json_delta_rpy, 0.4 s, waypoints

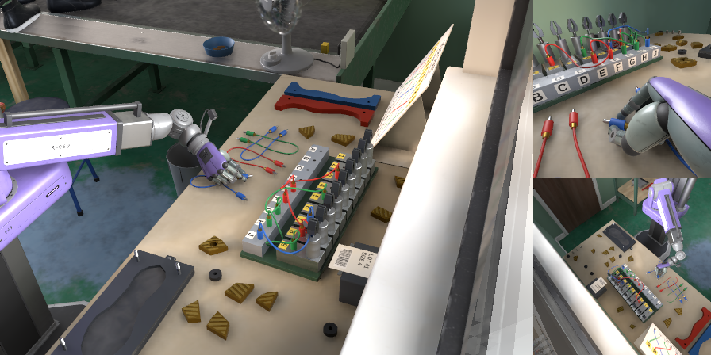R 499 451 11, 61 36 -71, 57 -82 7, 0, tips 19 34 121, 16 62 122, 6 36 86, -8 31 78, -18 32 70. Base. Camera 1101 -645 962, -34 71 -61, 92 40 -4

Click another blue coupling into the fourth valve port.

{"arm": {"position": {"x": 0.0, "y": -0.2, "z": -7.1}, "rotation": {"roll": 0.0, "pitch": 0.1, "yaw": 0.0}, "thumb": {"thumb_x": -3.0, "thumb_y": 4.4, "thumb_z": -1.0}, "index": {"index_x": 0.9, "index_y": -7.9, "index_z": -1.6}, "middle": {"middle_x": 0.0, "middle_y": -0.8, "middle_z": -2.3}, "ring": {"ring_x": 0.0, "ring_y": -0.5, "ring_z": -2.2}, "little": {"little_x": 0.2, "little_y": -0.6, "little_z": -0.7}}, "base": {"forward": -0.1, "left": 0.0, "turn_left": 0.0}}
